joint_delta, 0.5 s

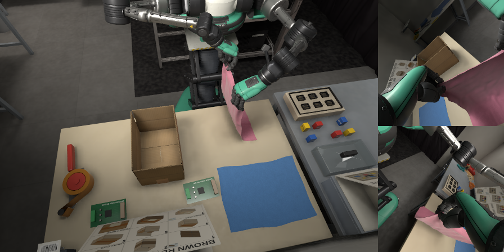R joints 129 52 -106 125 123 -51 -27, 362 -33 1068, 8 1 -100, 0 100 1, 0, tips 14 51 120, 23 53 125, 4 56 126, -12 50 122, -28 52 110. L joints 92 17 -65 66 98 -80 -42, 565 -29 1062, 5 0 -100, -1 100 0, 0, tips 19 -49 121, 22 -60 127, 4 -48 121, -12 -49 121, -27 -52 109. Torso joints 247. Base. Camera 1016 -305 1711, -50 9 -86, 17 99 0

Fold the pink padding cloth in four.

R487563464529480503453500t506525484i496482491m500490495r500500500l500500500 L480462485481476533504500t501473483i497527488m501501499r500500500l500500500 B500500500
